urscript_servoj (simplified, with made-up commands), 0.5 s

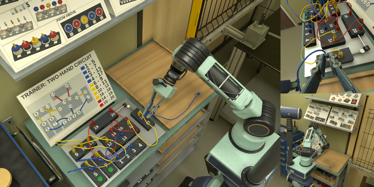R joints -26 51 -39 117 84 75 19, 454 144 91, 2 70 -71, 100 -2 1, 13. Torso joints 387. Base. Camera -25 697 1208, 42 -44 -80, -71 -71 1
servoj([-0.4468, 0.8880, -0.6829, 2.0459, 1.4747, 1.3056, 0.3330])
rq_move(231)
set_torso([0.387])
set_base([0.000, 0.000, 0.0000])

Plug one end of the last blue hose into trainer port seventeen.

servoj([-0.4327, 0.9187, -0.6636, 2.0339, 1.4892, 1.3017, 0.3172])
rq_move(254)
set_base([0.000, 0.000, 0.0001])
